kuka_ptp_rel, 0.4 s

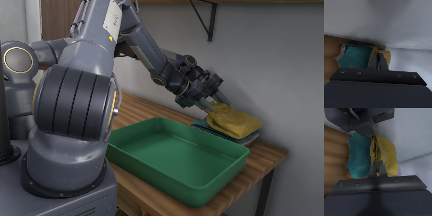R joints -56 70 -44 88 -61 29 67, 631 -62 120, 72 -41 -56, 5 -77 64, 7. L joints 2 77 31 40 -5 38 11, 755 -52 119, 40 -70 -59, 5 -63 78, 8. Torso joints 508. Base. Camera -114 -596 392, 66 69 -30, 74 -67 8

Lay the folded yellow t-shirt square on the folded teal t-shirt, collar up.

R: PTP_REL {A1 1.00, A2 1.45, A3 2.09, A4 -2.13, A5 1.87, A6 0.67, A7 -0.02}
R: GRIP(4.4)
L: PTP_REL {A1 0.57, A2 0.29, A3 -1.45, A4 -0.27, A5 -0.83, A6 1.05, A7 -0.39}
L: GRIP(4.1)
